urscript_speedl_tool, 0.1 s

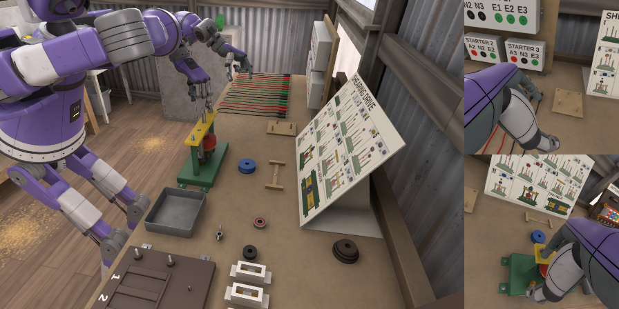R -105 358 816, 0 100 0, 78 1 -63, 33, tips 15 14 124, 13 79 125, 7 44 74, -10 40 66. L 33 351 1021, 16 82 -55, -96 0 -29, 43, tips 15 -7 124, 15 -86 125, 7 -44 74, -10 -40 66. Base. Camera 529, 0 58 82, 100 0 0

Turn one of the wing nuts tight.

speedl(in_tool([0.015, 0.081, -0.002, 0.00, 0.00, 0.00]), a=5) # right
rq_move(173) # right
set_thumb([0.000, 0.000, 0.000]) # right
set_index([0.000, 0.000, 0.000]) # right
set_middle([0.000, 0.000, 0.000]) # right
set_ring([0.000, 0.000, 0.000]) # right
speedl(in_tool([0.000, 0.000, 0.000, 0.00, 0.00, 0.00]), a=5) # left
rq_move(141) # left
set_thumb([0.000, 0.000, 0.000]) # left
set_index([0.000, 0.000, 0.000]) # left
set_middle([0.000, 0.000, 0.000]) # left
set_ring([0.000, 0.000, 0.000]) # left
set_base([0.000, 0.000, 0.00])
